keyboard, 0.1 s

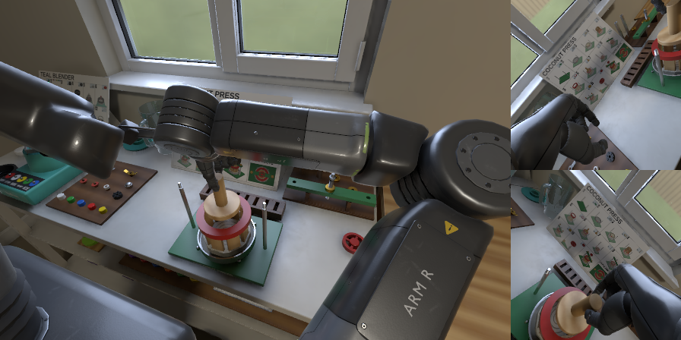R -93 326 367, 0 100 3, 8 -3 100, 12, tips 15 27 124, 15 63 125, 7 45 63, -10 43 56, -22 42 51. L -414 334 471, 0 100 0, -71 0 -71, 14, tips 15 -26 124, 15 -67 126, 7 -43 74, -10 -40 66, -22 -39 59. Base. Camera 1288, -2 64 77, 100 4 0

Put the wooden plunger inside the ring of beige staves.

R> f1 x12
